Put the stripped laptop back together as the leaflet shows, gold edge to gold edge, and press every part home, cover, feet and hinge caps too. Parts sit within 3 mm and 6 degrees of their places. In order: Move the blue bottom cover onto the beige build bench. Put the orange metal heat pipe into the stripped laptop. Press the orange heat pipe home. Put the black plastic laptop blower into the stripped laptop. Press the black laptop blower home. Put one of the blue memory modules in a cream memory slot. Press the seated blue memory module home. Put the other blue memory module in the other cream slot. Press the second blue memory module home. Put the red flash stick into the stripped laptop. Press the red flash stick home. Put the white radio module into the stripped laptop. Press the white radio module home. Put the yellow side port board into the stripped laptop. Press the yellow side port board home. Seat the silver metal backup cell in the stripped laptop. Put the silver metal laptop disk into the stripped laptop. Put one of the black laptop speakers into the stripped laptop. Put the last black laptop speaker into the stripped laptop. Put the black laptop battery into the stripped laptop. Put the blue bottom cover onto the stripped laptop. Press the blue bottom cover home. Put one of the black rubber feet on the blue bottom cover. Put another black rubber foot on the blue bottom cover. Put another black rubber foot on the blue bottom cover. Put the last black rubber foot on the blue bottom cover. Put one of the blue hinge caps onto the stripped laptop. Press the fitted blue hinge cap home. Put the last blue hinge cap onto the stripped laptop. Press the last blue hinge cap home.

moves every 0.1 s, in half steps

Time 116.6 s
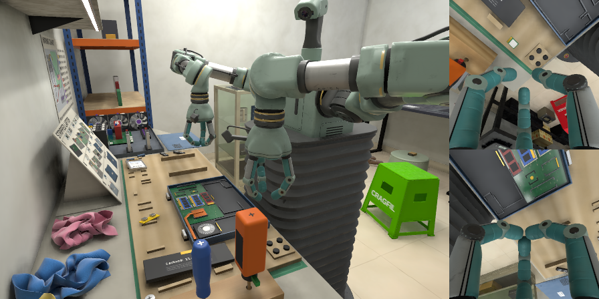C520 R478578462500600499420500560005t500490633i509505633m491506633e458509532 L521574372500600500488500599026t500521647i518490647m482490646e581510338

R476436624 L488562484499478502500
R476436624 L488562484499478502500
R476436624 L486560483499480502500e482524497
R477436622502500499500 L487558486498482499500
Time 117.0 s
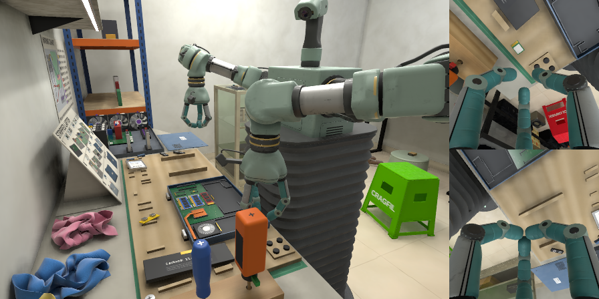C520 R473566486500600499420500560005t500490633i509505633m491506633e464504556 L518587368500600500474500596026t500521647i518490647m482490646e580515337

R475436620 L489552488500484500500
R476438616 L491544489500486500500
R481448599 L493534490499488502500
R486460577 L496526493499492502500
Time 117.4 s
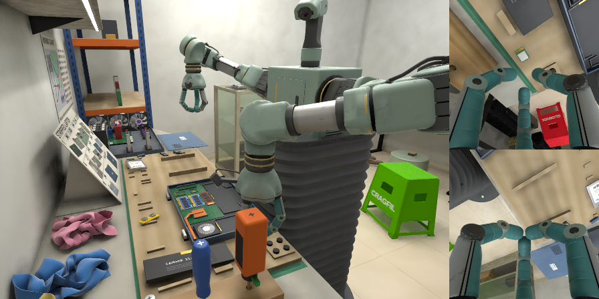C520 R469556506500600499420501560005t500490633i509505633m491506633e475503576 L516595366500600500465500594026t500521647i518490647m482490646e577518336

R493476546 L499514498499494502500
R496486522 L501506498
hold
hold
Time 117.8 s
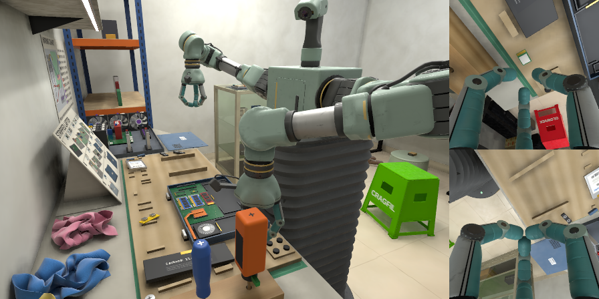C520 R468553511501600500420501560005t500490633i509505633m491506633e479504580 L515597366500600500463500593026t500521647i518490647m482490646e577520336

R502498501
L501498502
L502512501
L500532500
